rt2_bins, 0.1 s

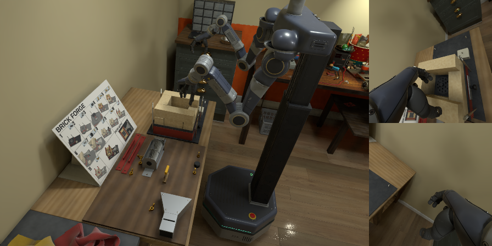R 460 -384 263, 0 0 -100, 100 0 0, 64, tips 15 7 125, 24 86 125, 6 86 125, -10 40 66, -21 39 59. L 431 145 212, 7 16 -99, -58 81 9, 71, tips 15 -4 124, 24 -90 126, 6 -90 126, -10 -40 66, -21 -39 59. Base. Camera 277 1178 832, 12 -80 -59, -98 -20 8

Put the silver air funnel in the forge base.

0 128 128 128 128 128 128 85 128 128 128 128 128 128 128 128 128 128 128 128 128 128 128 126 147 125 129 126 136 66 128 128 128 128 128 128 128 128 128 128 128 128 128 128 128 128 128 128
